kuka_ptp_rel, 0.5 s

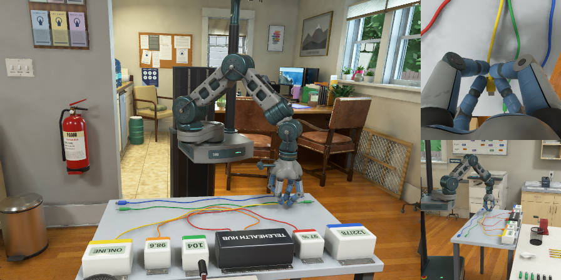R joints 51 -89 42 99 0 38 -82, 489 120 35, 0 0 -100, -49 87 0, 17, tips 0 -15 153, 9 0 151, 0 21 156, -22 0 156. Torso joints 576. Base. Camera 1267 -503 509, -89 37 -26, 38 92 3

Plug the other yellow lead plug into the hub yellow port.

PTP_REL {A1 0.42, A2 -0.09, A3 -1.47, A4 0.65, A5 0.00, A6 0.83, A7 -0.32}
GRIP(0.8)
SET_thumb({thumb_x 0.0, thumb_y 2.5, thumb_z 0.3})
SET_index({index_x -1.0, index_y 0.0, index_z -0.1})
SET_ring({ring_x 1.0, ring_y 0.0, ring_z 0.2})
